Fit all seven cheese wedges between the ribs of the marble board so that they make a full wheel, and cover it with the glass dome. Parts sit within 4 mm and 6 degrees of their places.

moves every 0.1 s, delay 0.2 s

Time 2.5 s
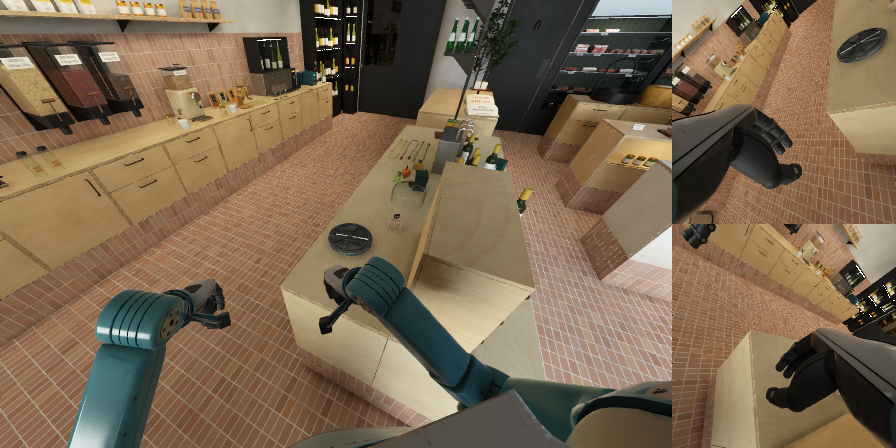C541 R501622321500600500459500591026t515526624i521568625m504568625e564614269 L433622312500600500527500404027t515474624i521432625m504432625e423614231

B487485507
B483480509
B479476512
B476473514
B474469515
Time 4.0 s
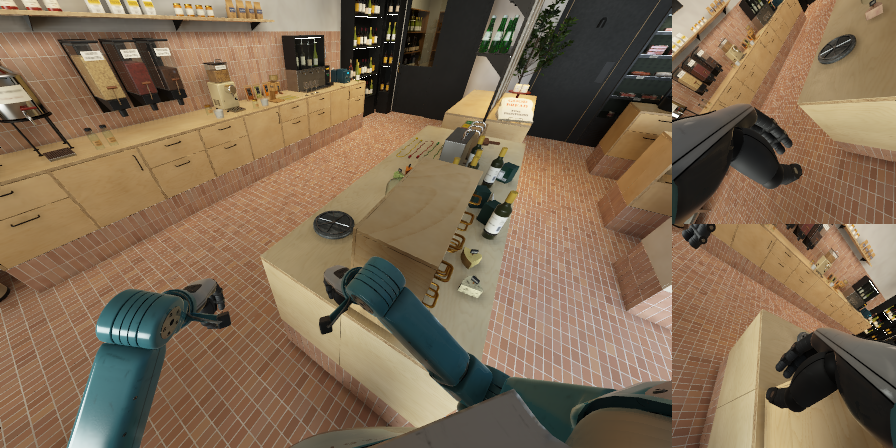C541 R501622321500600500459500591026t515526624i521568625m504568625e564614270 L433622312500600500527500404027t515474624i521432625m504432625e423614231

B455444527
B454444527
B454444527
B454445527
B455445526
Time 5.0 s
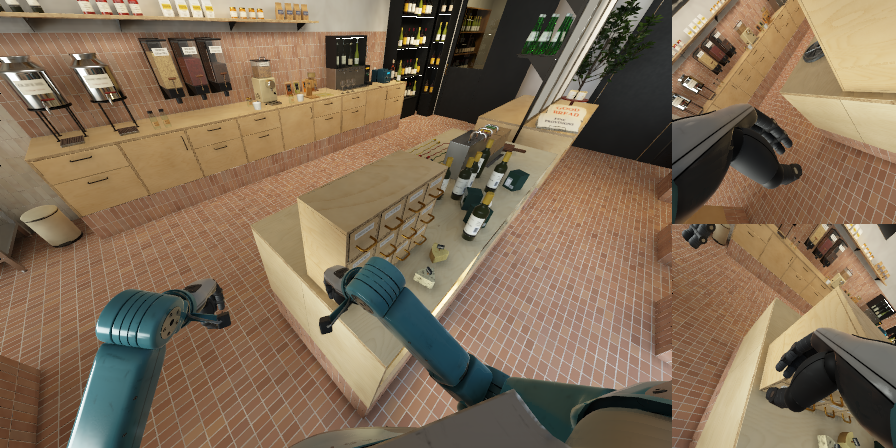C541 R501622321500600500459500591026t515526624i521568625m504568625e561614271 L433622313500600500527500404027t515474624i521432625m504432625e420614233

B465457521
B467460519
B470464518
B473468516
B476471514
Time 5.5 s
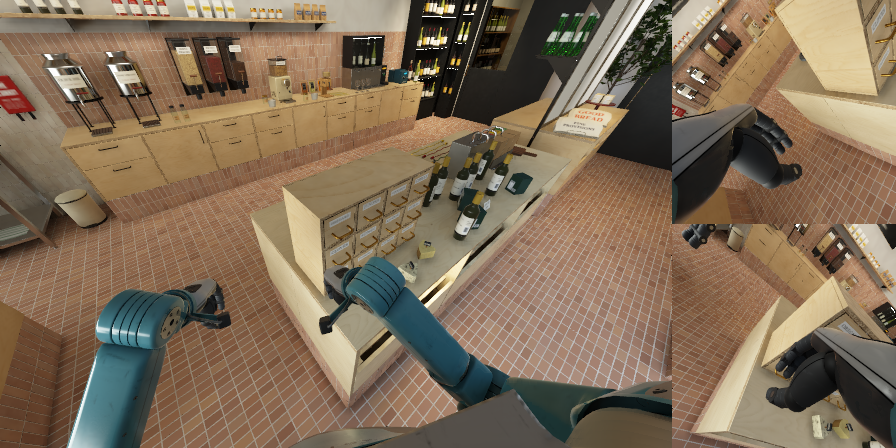C541 R501622321500600500459500591026t515526624i521568625m504568625e564614270 L433622313500600500527500404027t515474624i521432625m504432625e423614231

B479475512
B482479510
B485483508
B489487506
B493492504
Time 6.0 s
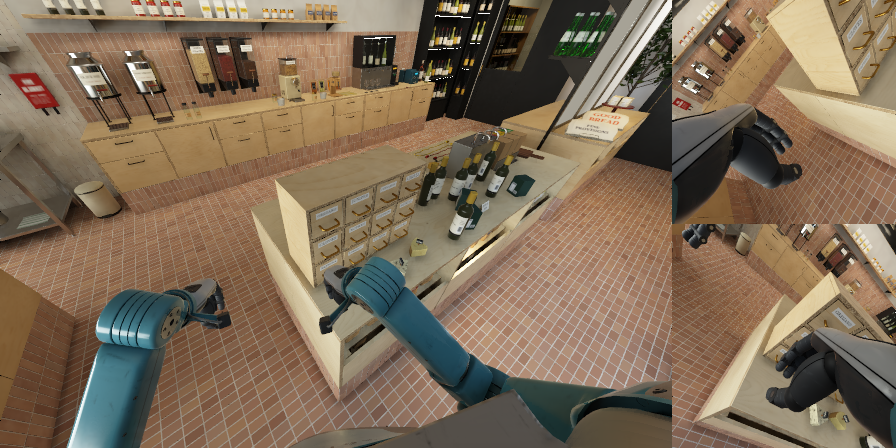C541 R501622321500600500459500591026t515526624i521568625m504568625e564614270 L433622313500600500527500404027t515474624i521432625m504432625e423614231

B497496502
B500497501
B501492501
B502485501
B503477501
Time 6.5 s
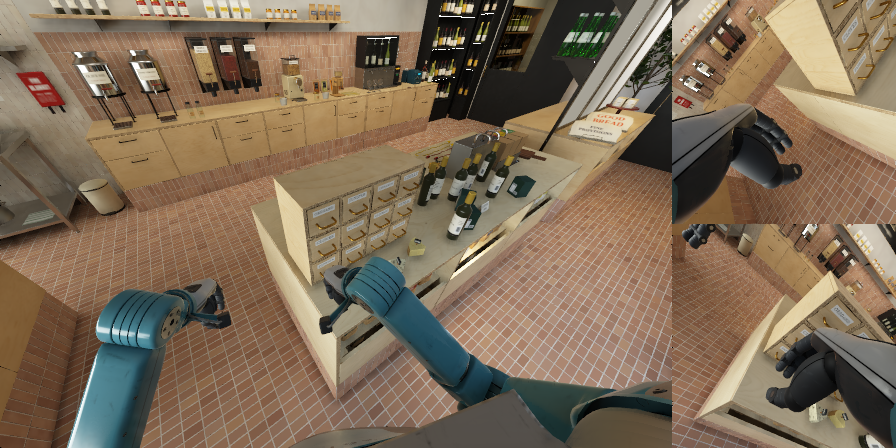C541 R501622321500600500459500591026t515526624i521568625m504568625e565614270 L433622313500600500527500404027t515474624i521432625m504432625e424614231

B504470502
B505464503
B506458503
B507453503
B508448504
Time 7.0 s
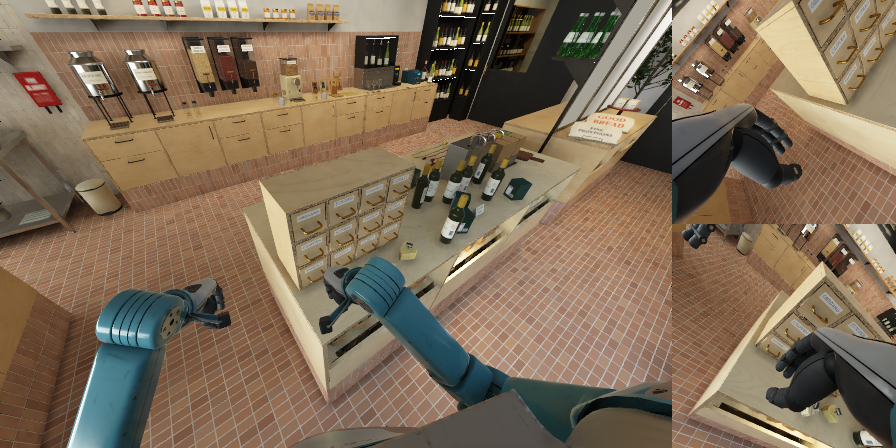C541 R501622321500600500459500591026t515526624i521568625m504568625e565614270 L433622313500600500527500404027t515474624i521432625m504432625e424614231

B509443504
B509439504
B509436505
B510434505
B510432505
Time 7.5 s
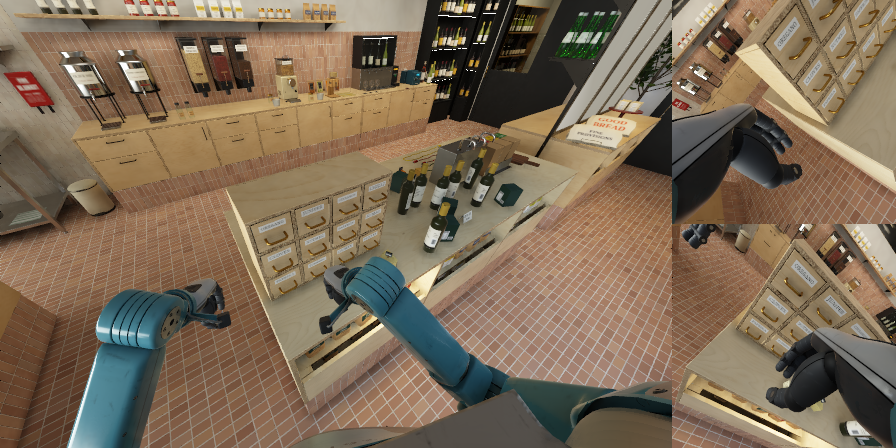C541 R501622321500600500459500591026t515526624i521568625m504568625e561614268 L433622313500600500527500404027t515474624i521432625m504432625e420614230

B510430505
B511430505
B511430505
B510432505
B510434505
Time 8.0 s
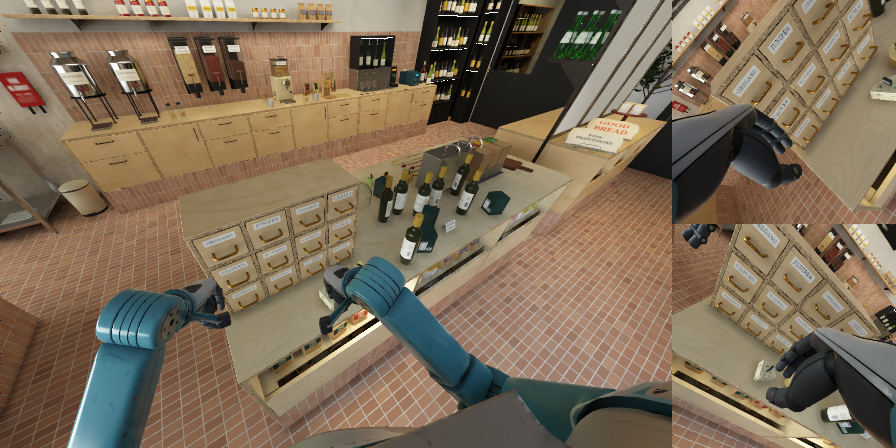C541 R501622321500600500459500591026t515526624i521568625m504568625e564614270 L433622313500600500527500404027t515474624i521432625m504432625e423614231

B510436504
B509439504
B508443504
B508448504
B507453504
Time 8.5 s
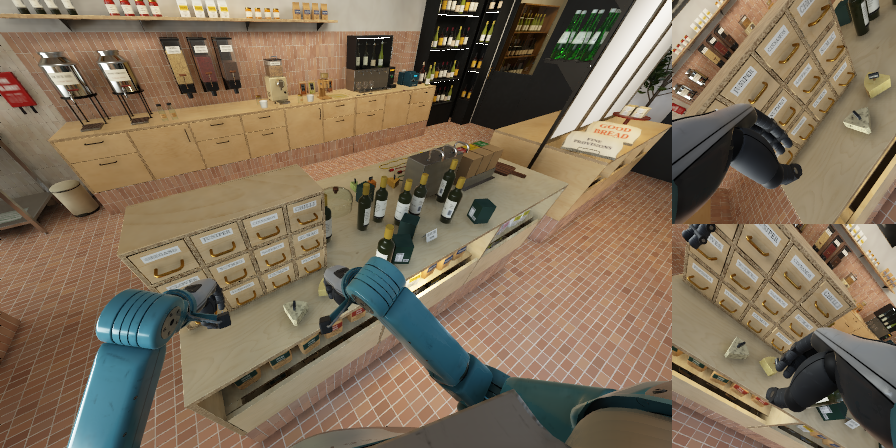C541 R501622321500600500459500591026t515526624i521568625m504568625e564614269 L433622312500600500527500404027t515474624i521432625m504432625e423614231

B506458503
B505464502
B504470502
B503477502
B502485501
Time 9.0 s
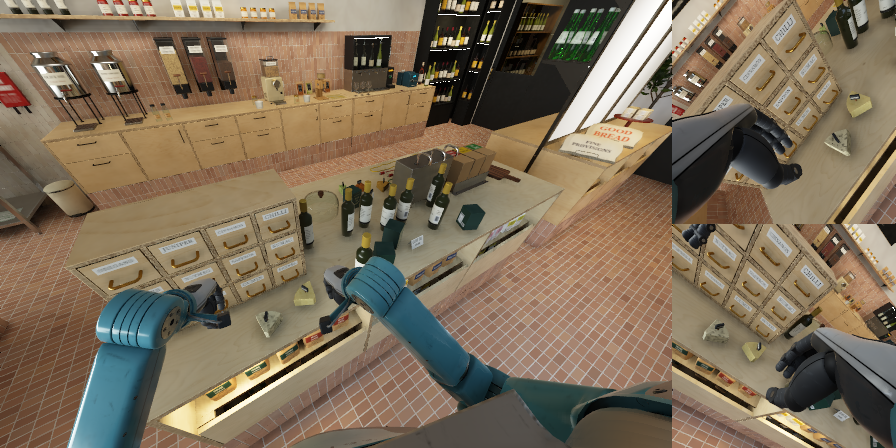C541 R501622321500600500459500591026t515526624i521568625m504568625e562614269 L433622312500600500527500404027t515474624i521432625m504432625e421614231

B502492500
hold
hold
hold
hold
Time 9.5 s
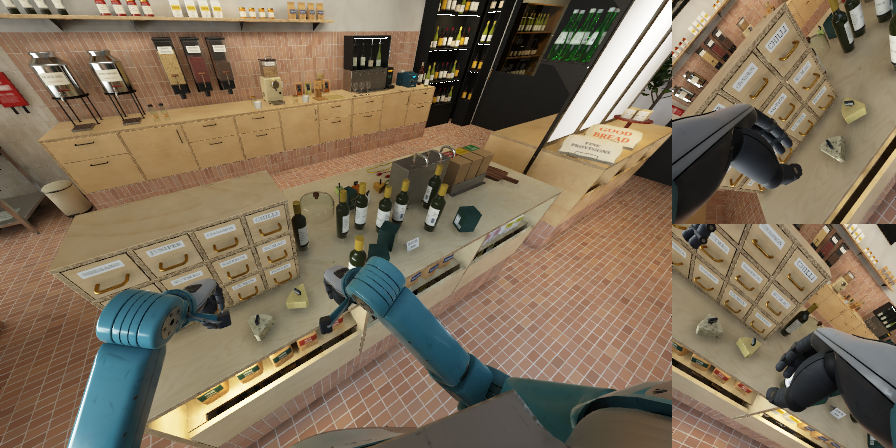C541 R501622321500600500459500591026t515526624i521568625m504568625e564614270 L433622312500600500527500404027t515474624i521432625m504432625e423614231

hold
hold
hold
hold
hold
R500503500 L500503500
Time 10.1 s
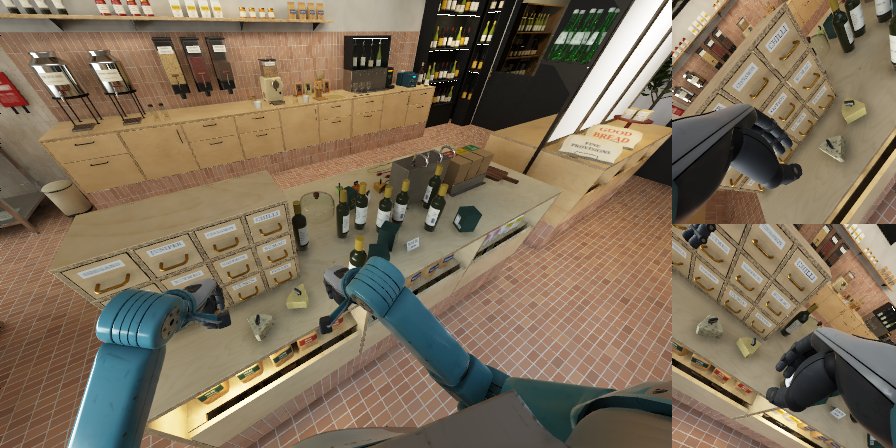C541 R501622321500600500459500591026t515526624i521568625m504568625e564614270 L433622313500600500527500404027t515474624i521432625m504432625e423614231

R500508500e497509497 L500508500e502508500
R500514500e495517497 L500514500e504516501
R500519500e496522497 L500519500e504522501
R500524500e498523495 L500523500e503522499
R500527500e499523494 L500527500e503523497
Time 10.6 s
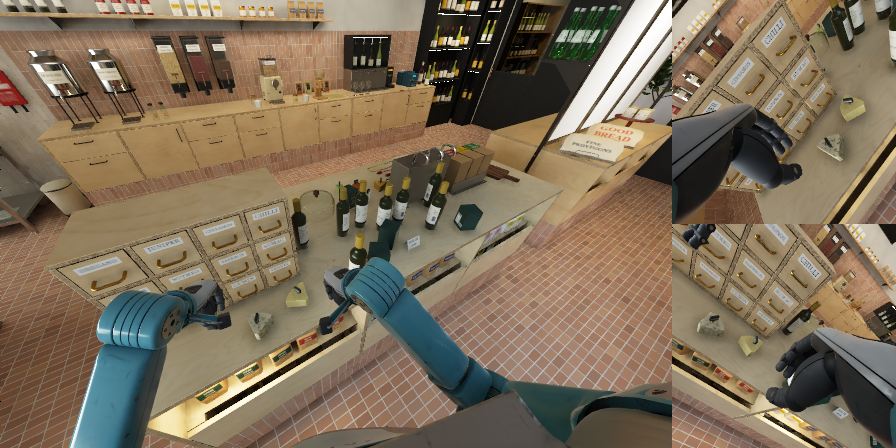C541 R501623321500600500459500591026t515526624i521568625m504568625e563615268 L433622312500600500527500404027t515474624i521432625m504432625e425614231

R500525500e499523496 L500525500e503522498
R500521500e498522498 L500522500e502522500
R500520500e498522498 L500521500e501522501
R500521500e498522498 L500521500e501522501
R500522500e498522498 L500522500e502522500
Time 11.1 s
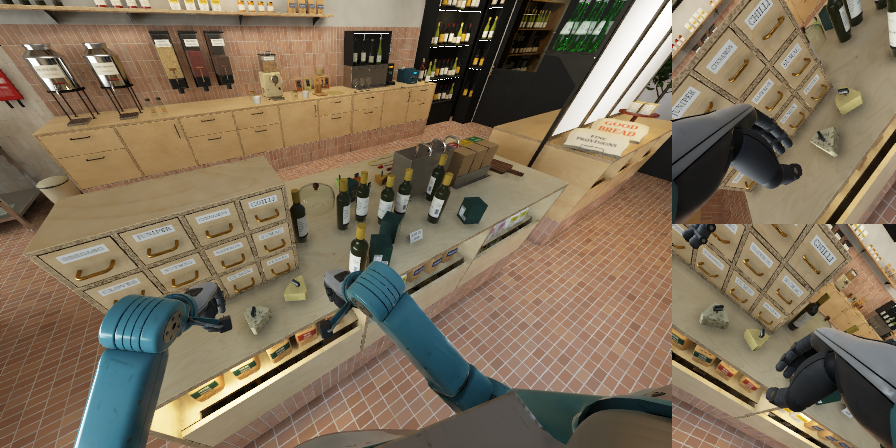C541 R501624320500600500459500591026t515526624i521568625m504568625e563616265 L433624312500600500527500404027t515474624i521432625m504432625e426615229

R500521500e498522499 L500520500e502522501
R500521500e498522499 L500520500e501522501
R500521500e498522499 L500521500e501522501
R500522500e498522498 L500523500e502522500
R500521500e497522499 L500521500e502522501
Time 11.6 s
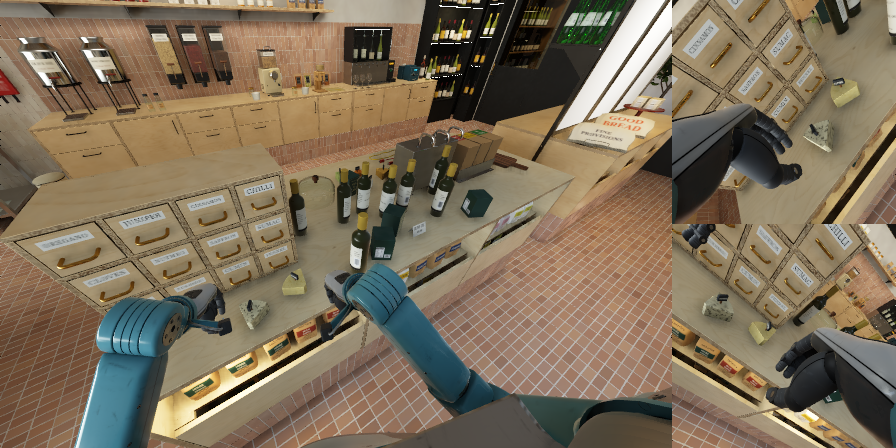C541 R501624319500600500459500591026t515526624i521568625m504568625e562615263 L434624310500600500527500404027t515474624i521432625m504432625e427614228

R500520500e497522499 L500520500e501522502
R500520500e497522499 L500520501e501522502
R500521500e497522498 L500521501e502522501
R500520500e496522498 L500519500e503522502
R500515500e494522501 L501515499e503522505
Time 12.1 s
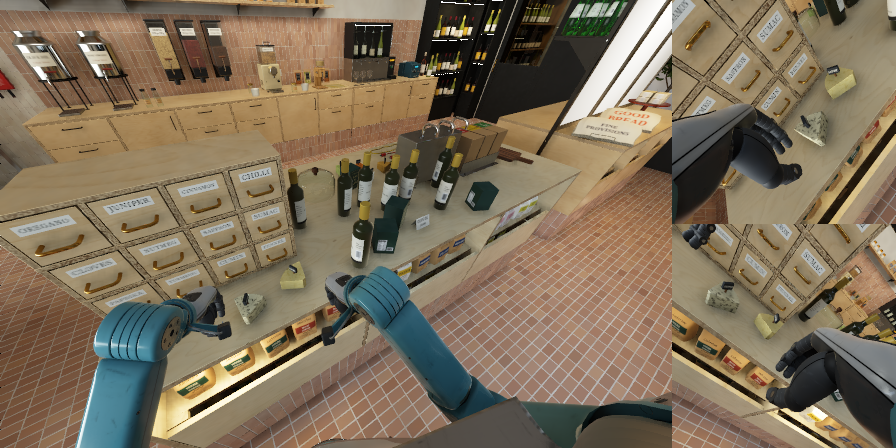C541 R502624317500600500459500591026t515526624i521568625m504568625e561615261 L434623309500600500527500404027t515474624i521432625m504432625e428615227

R500508500e494515501 L500508500e502515504
Re496506499
L500500500
hold
hold
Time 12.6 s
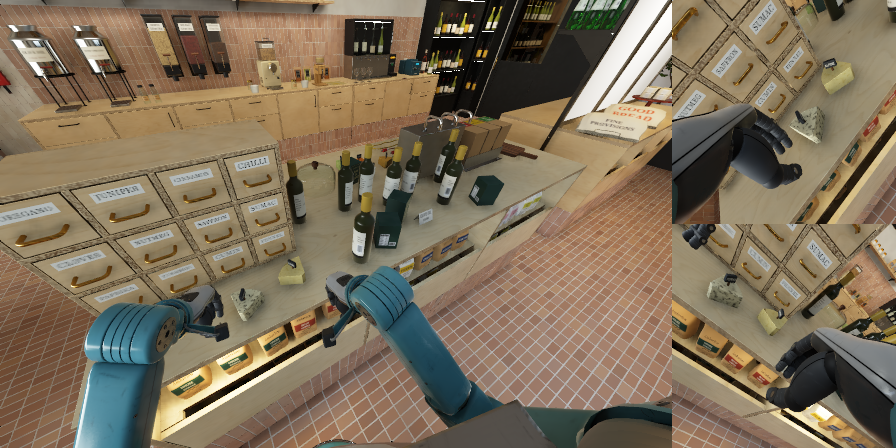C541 R502622316500600500459500591026t515526624i521568625m504568625e559617260 L434621308500600500527500404027t515474624i521432625m504432625e429616227

hold
L505499508500504500500e493497508
L512497519500509500500e484493519
L521495533500515500500e475486533
L527494542500520500500e473480542
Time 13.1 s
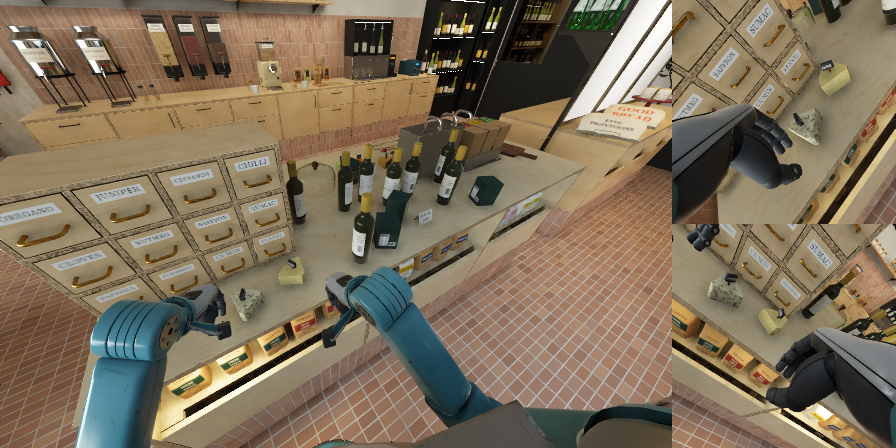C541 R502622316500600500459500591026t515526624i521568625m504568625e559617260 L438621313500600500518500402027t515474624i521432625m504432625e426614231

L531492548500523500500e481476547
L532492550500524499500e489473549
L534491551500524499500e492467549
L534492551501524499500e491460549
L532494550501524499500e495457546
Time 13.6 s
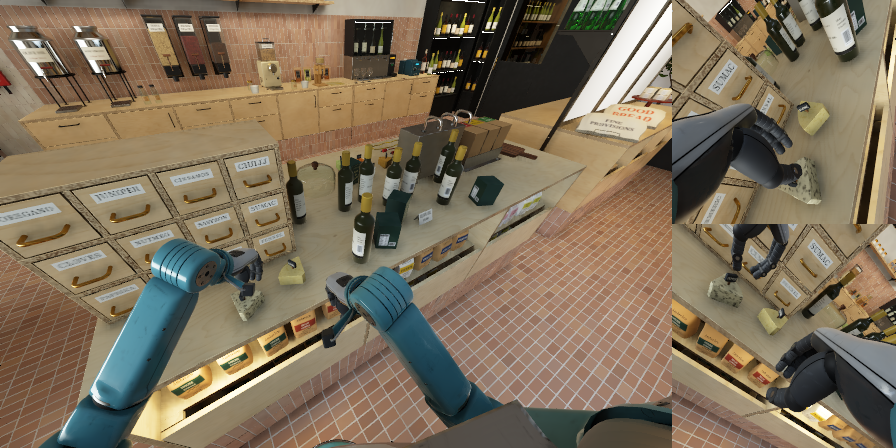C541 R502622316500600500459500591026t515526624i521568625m504568625e559617260 L453617336499600499481499402027t515474624i521432625m504432625e418601256

L529499547501522499500e509463540
L524508538501518498500
R501500500 L519517527501513499500
L510519515501507499500
L504515506
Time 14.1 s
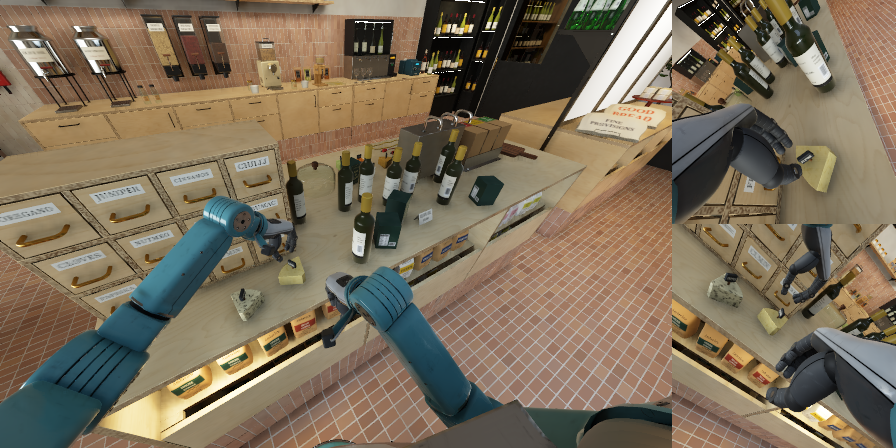C541 R502622316500600500459500591026t515526624i521568625m504568625e559617260 L466619357499600499449499414027t515474624i521432625m504432625e423584274

L501509501
L501505500
hold
hold
hold
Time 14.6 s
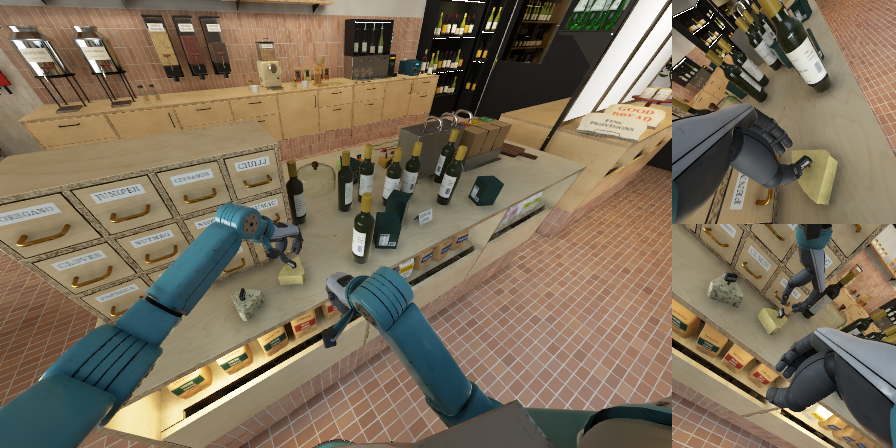C541 R502622316500600500459500591026t515526624i521568625m504568625e559617260 L467624359500600500447500415027t515474624i521432625m504432625e425585274

L500505499
L500511499t500498501i500503500m500503500
L500516499t500496501i500505500m500505500
L500517500i500505500m500505500
L500515500t500494500i500506500m500505500
L500511500t500494500i500506500m500505500
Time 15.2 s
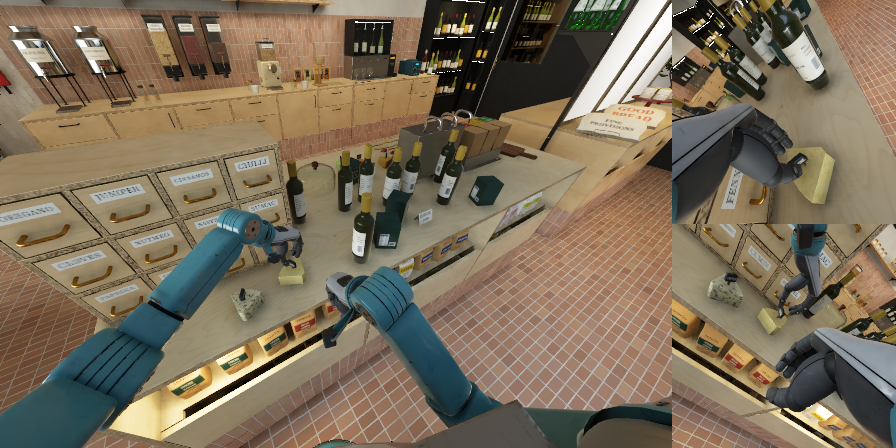C541 R502622316500600500459500591026t515526624i521568625m504568625e559617260 L467630358500600500447500415020t515471625i521436626m504436625e426587273

L500506500t500494500i500506500m500505500
Lt500494500i500506500m500505500
L500500500t500494500i500506500m500506500
Lt500494500i500501500m500506500
Lt500496499i500504499m500501499
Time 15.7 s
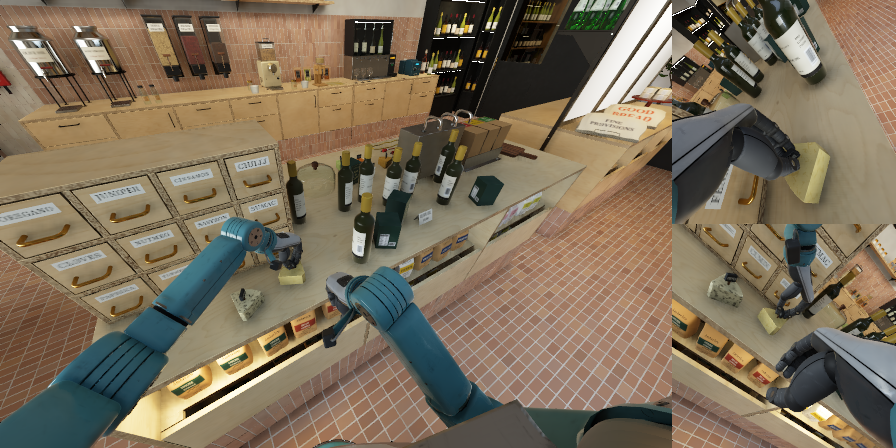C541 R502622316500600500459500591026t515526624i521568625m504568625e559617260 L468633359500600500447500415006t515464625i521444626m504443626e426588273

Lt501491496i499506497m500502497
Lt501487494i499510496m500504497
Lt501486495i499510496
hold
L500493500
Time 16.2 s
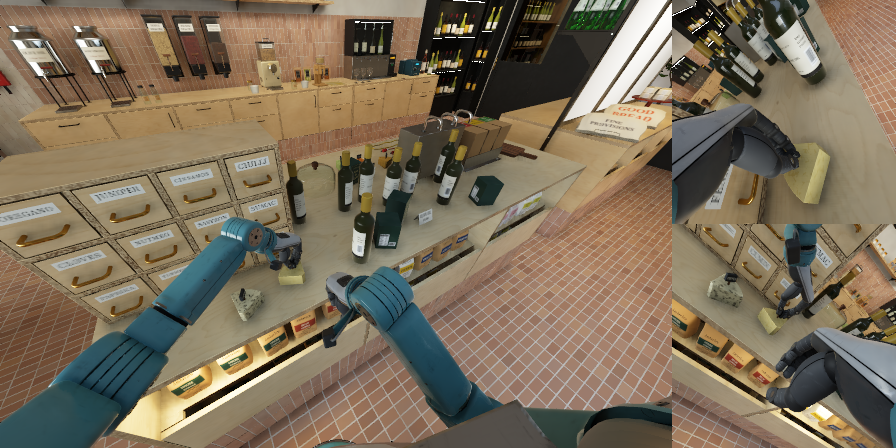C541 R502622316500600500459500591026t515526624i521568625m504568625e559617260 L467633358500600500447500415003t515463624i521445626m504444625e426588273

L500483500
L496469497500499500500
L490455490500496500500
R494499501500497500500e500499507 L479453480500491500500
R483498503500491500500e501496520 L468462469500486500500
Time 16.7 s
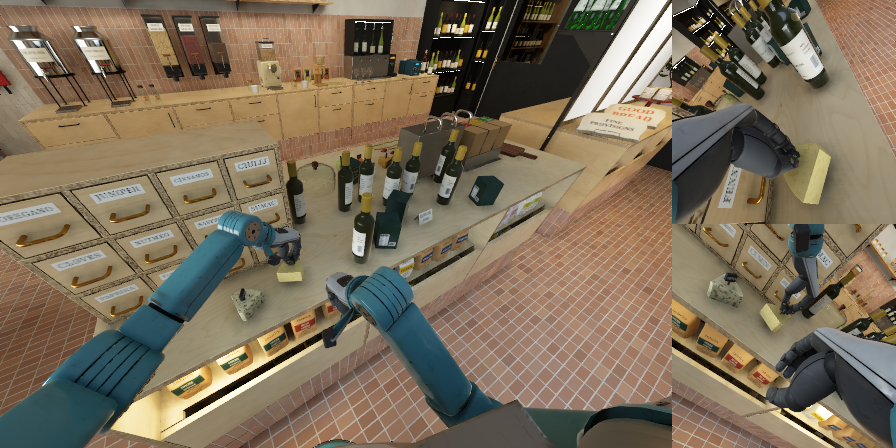C541 R502622316500600500459500591026t515526624i521568625m504568625e559617259 L466624357500600500448500415003t515463624i521445626m504444625e422586273

R468496508500483500500e501490539 L459476461500482500500
R453493512500475500500e500481558 L455485457499480500500
R443492514500469500500e496470568 L454490456499480500500
R439491515500466501500e488464565 L454492456499480500500
R438491515499466501500e478460556 L454492455499480500500
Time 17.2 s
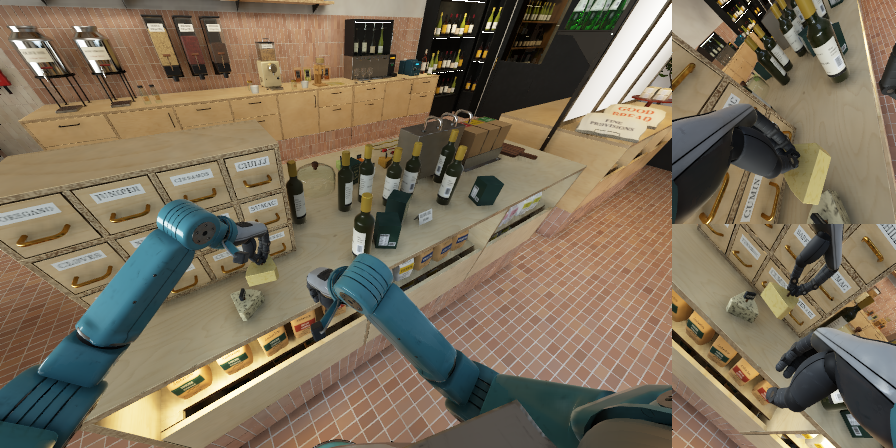C541 R483620321501600500430500571026t515526624i521568625m504568625e558609282 L445608337500600501478501402003t515462624i521445626m504444625e404591258

R438491515499466501500e466462543 L454492455499479500500
R438491515500466501500 L454491456499479501500
R438493514500466502500 L455492457499480501500
R444501512500470502500e452461515 L461493463499483500500
R455512509500475502500e459462510 L471495472499487500500
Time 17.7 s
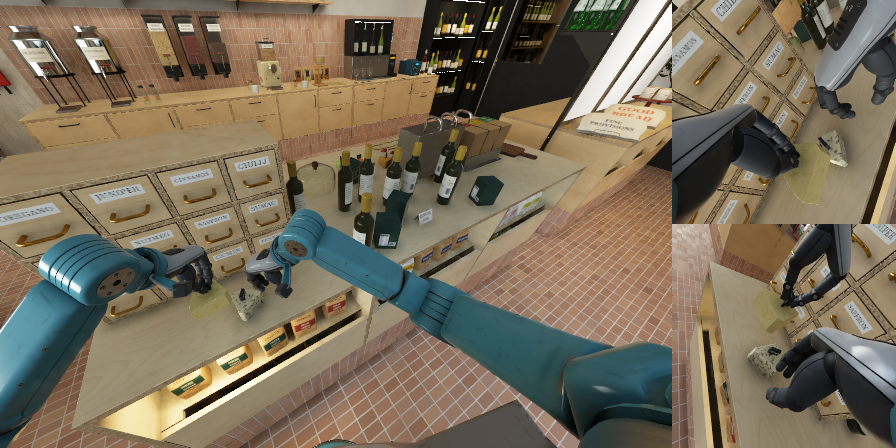C541 R451616329501600500402502518026t515526624i521568625m504568625e539589303 L421604314500600501515501401003t515462624i521445626m504444625e390593237

R471518508500484501500e470473504 L483497483499492500500
R486517505501493501500e485488500 L493498493
R496513501501498501500e497498500
R499508500e502499500 L500499500
R500504500e502499501 L500500500
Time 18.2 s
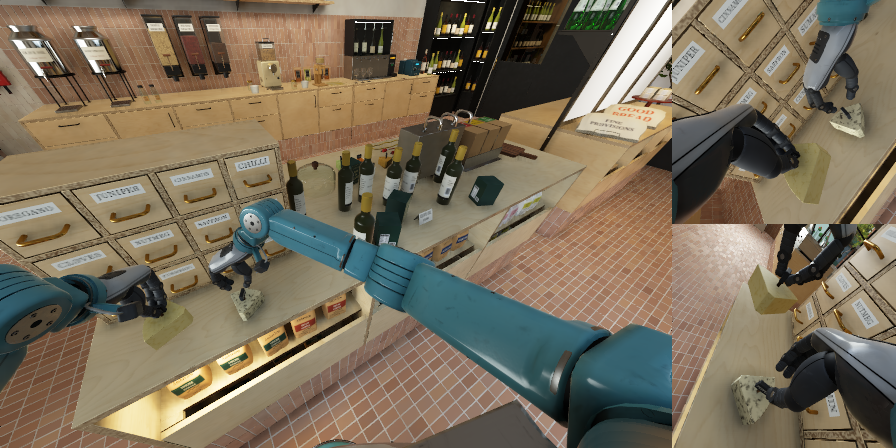C541 R438622332501600500400501493026t515526624i521568625m504568625e526577306 L413602306500600500527500404003t515462624i521445626m504444625e386591229

hold
hold
hold
R500505500
R500511500t500502500i500498500m500498500e500501499
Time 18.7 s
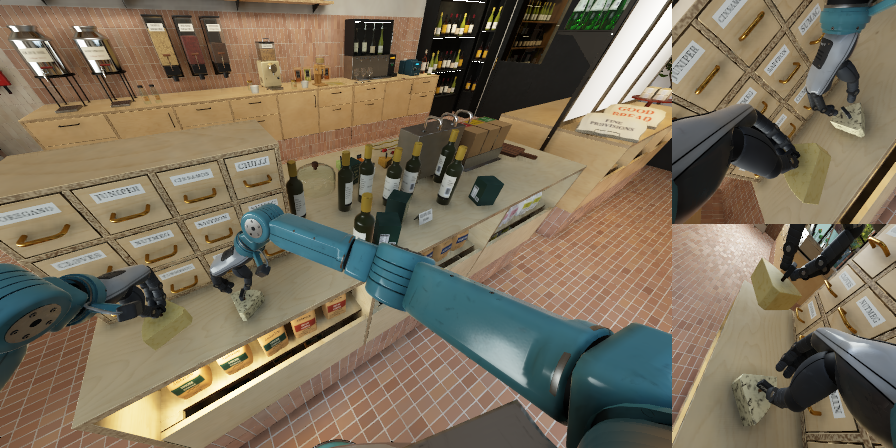C541 R438624332500600500400500493026t515526624i521568625m504568625e526577306 L413602306500600500527500404003t515462624i521445626m504444625e386591229

R500516500t500504500i500496500m500496500e500500500
R501517501i500496500e500499501
R501515501t500504500i500496500m500496500e500499500
R500511500t500503500i500496500m500496500e499499500
R500506500t500503500i500496500m500496500
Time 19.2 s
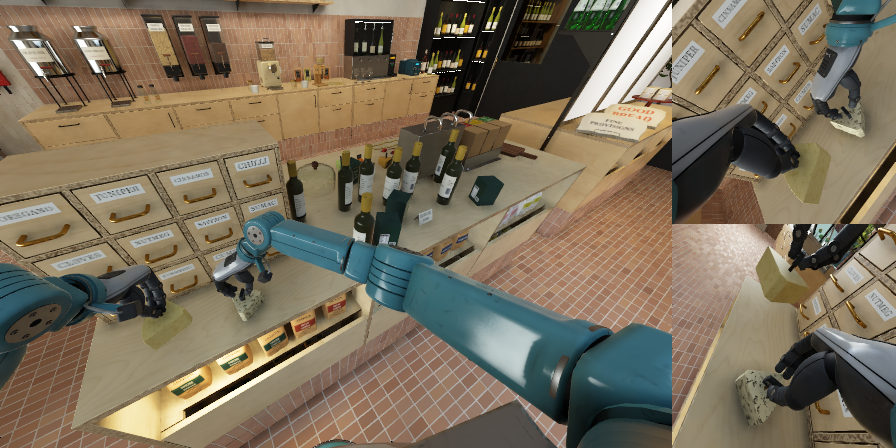C541 R438631332501600500400501492019t515530624i521564625m504564625e526577306 L413602306500600500527500404003t515462624i521445626m504444625e386591229

R500502500t500503500i500495500m500496500
Rt500503500i500495500m500496500
Rt500503500i500495500m500496500
Rt500503500i500495500m500496500
Rt500504500i500500499m500495500 Lm500505497
